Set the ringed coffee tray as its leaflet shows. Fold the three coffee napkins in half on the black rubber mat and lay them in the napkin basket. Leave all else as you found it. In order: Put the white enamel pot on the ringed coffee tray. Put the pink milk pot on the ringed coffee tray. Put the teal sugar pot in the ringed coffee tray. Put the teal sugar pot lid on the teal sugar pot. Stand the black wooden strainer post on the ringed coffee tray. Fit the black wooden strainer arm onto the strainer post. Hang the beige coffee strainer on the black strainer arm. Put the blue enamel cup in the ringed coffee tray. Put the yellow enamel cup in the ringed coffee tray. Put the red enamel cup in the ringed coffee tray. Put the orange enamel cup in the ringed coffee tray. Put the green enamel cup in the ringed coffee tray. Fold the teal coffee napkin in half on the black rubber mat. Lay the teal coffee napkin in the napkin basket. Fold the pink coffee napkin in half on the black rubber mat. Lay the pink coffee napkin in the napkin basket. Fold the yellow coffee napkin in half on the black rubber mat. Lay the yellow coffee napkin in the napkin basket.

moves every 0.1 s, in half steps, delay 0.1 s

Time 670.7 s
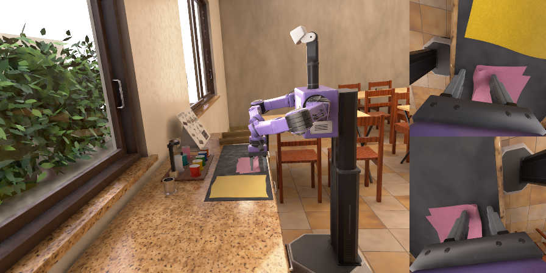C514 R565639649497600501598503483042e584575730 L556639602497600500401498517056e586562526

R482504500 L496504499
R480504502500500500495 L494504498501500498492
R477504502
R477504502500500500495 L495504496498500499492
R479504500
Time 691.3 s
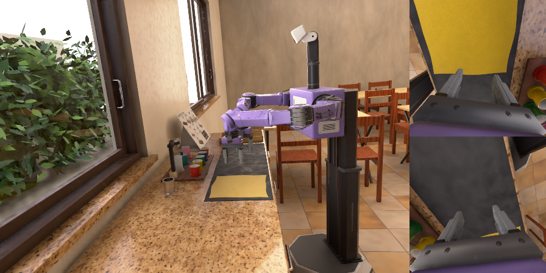C514 R543619621500600500594500465066e561558700 L526619575500600500406500535067e597558526

L500500503 B500500551
R500498503 B500500544
B500500537
B500500531
L499500502 B500500524
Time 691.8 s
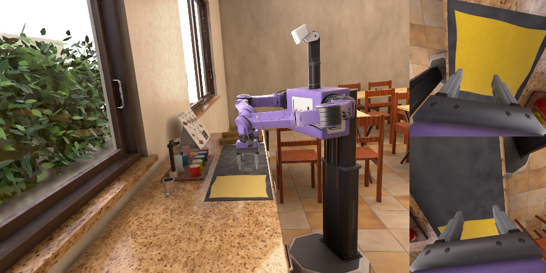C514 R548619602500600500598500482066e553558684 L539619554500600500402500518067e617558518

R499500502 L499500502 B500500517
R497500503500502500500 L497500503 B500500510
hold
hold
hold
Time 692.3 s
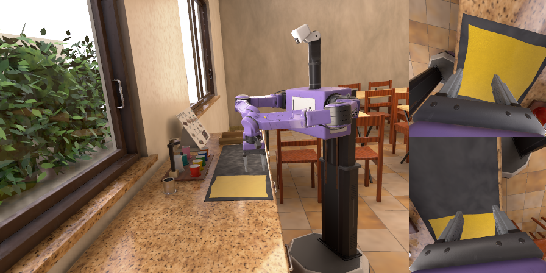C514 R550619597500600500599500485066e551558681 L543619549500600500401500514067e621558517

hold
hold
R495502496500500500506 L495502496500500500506
R487504491 L487504491
R473510482 L472510481
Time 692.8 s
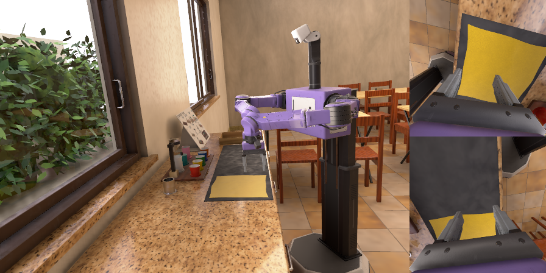C514 R549619596500600500599500485072e552558680 L542619548500600500401500514073e620558517

R461514472500502500500 L458514472500502500500
R449520461e511520457 L445520463
R440524454e516528445 L436524455500502500500
R435532453 L432530453499502502500
R438538455499502502500 L434536454499502502500
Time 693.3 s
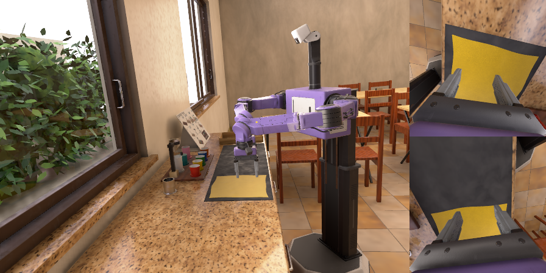C514 R537624588500600501599500484072e555563670 L530624540501600500401501515073e612562523

R449546464499502502500 L446544464499502502500
R464552474 L461550475499502502500
R480550486 L478550486
R491544492e510530485 L490544494e488528514
R497532497 L497534497
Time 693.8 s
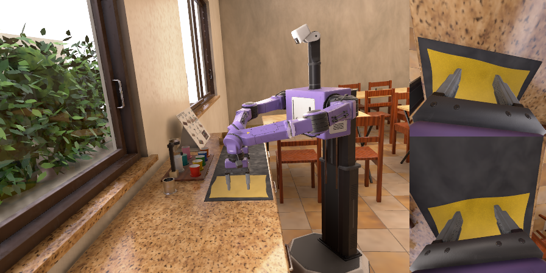C514 R530634582500600500599500484072e559569660 L522634534501600500401501516073e604567531

R498522499 L498522499
hold
R500504500
hold
hold
R500502500 L500504500
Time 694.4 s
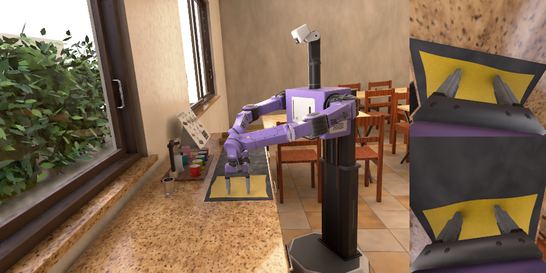C514 R529637582500600500599500484072e560571660 L521637534500600500401500517073e604569531

R500508500 L500510500
R500514500 L500514500
R500514500 L502512501
R500512500 L502512501
hold
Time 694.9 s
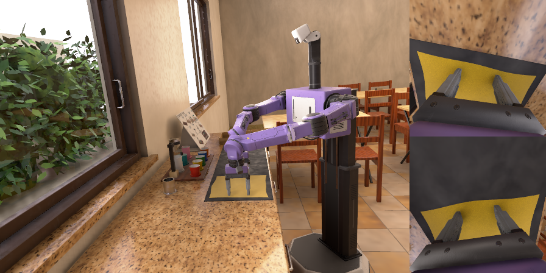C514 R529638582500600500599500484072e560572659 L521639534500600499401500517072e604570531

R500510500
hold
L499510502
hold
hold
R500510500500500500493 L500510500503500500493
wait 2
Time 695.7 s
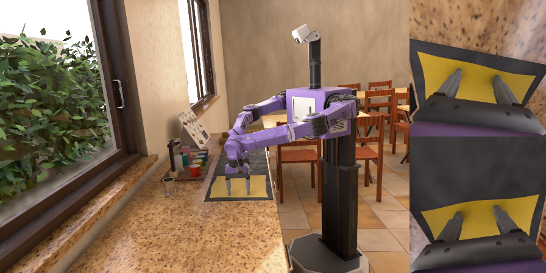C514 R530638582500600500599500484066e560572659 L522639534500600500401500517066e604570531

L499510502500500500500
R499508502500500500494 L499510502500500500495
hold
R497510500500500500494 L497510500503500500493
hold
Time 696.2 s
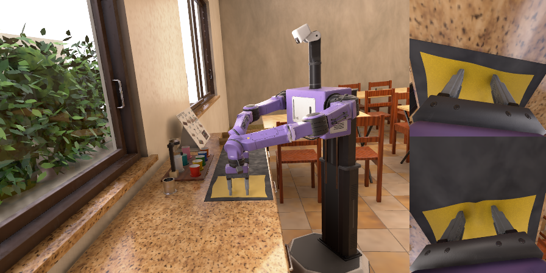C514 R530638582500600499599500484055e560572660 L522639534500600500401500517055e604570531

R497510500500500500494 L497512500500500500493
hold
R497510500503500500493 L497510500500500500494
hold
R496510502500500500494 L498512499503500500493
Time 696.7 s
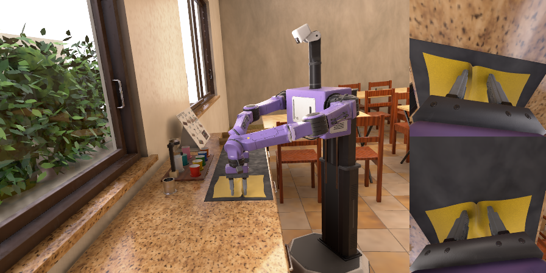C514 R530638582500600500599500484043e560572659 L522639534500600499401500517044e604570532

hold
R494510500500500500493 L497512500500498500494
L497510500
R496510499500500500494 L497510500500500500493
R497510500500500500500 L497512500
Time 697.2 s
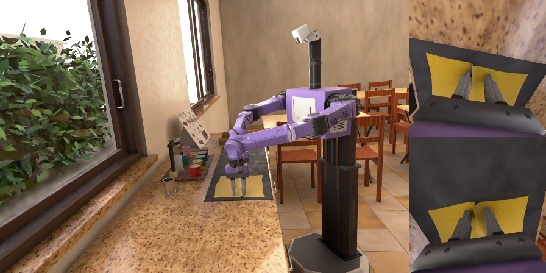C514 R530638582500600500599500484027e560572659 L522639534500600499401500516027e604570531

R497512500500500500494 L497512500503500500494
hold
R496510499500500500493 L496512499501500498493
hold
R494510500 L496512499500500500500
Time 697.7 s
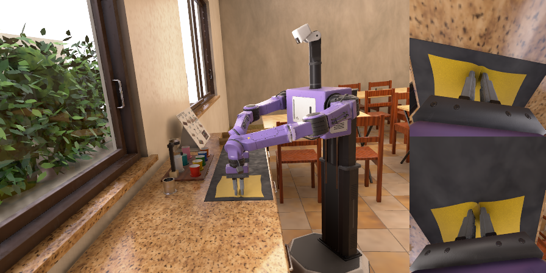C514 R530638582500600500599500484015e560572659 L522639534500600500401500517016e604570532

hold
R496504499 L496504499501500498500
hold
hold
hold
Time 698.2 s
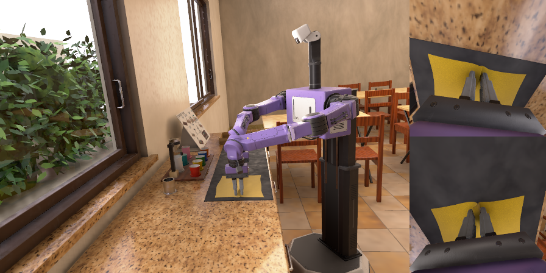C514 R530638582500600500599500484015e560572660 L522638534501600500401501517016e604570532

hold
R496504499500500500493 L497506497500500500513
R496504499500500500493 L497508497500500500527
R497504500500500500493
hold
hold
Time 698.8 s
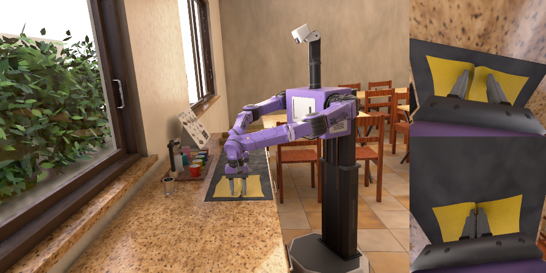C514 R530638582500600499599500484004e560571660 L521639534500600500401500517042e604570532

hold
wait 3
L498510499500500500492
hold
hold
L501508498
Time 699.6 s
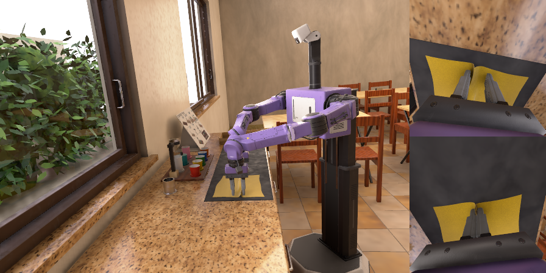C514 R530638582500600499599500484004e560571660 L521639534500600500401500517035e604570532

L501508498500500500492
hold
hold
L498510499
L498510499501500498494
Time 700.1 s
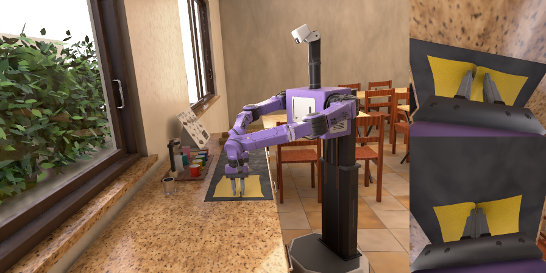C514 R530638582500600499599500484004e560571660 L521639534500600500401500517027e604569531

hold
R498504499501500498495 L500508497
hold
L501510498500500500494
hold
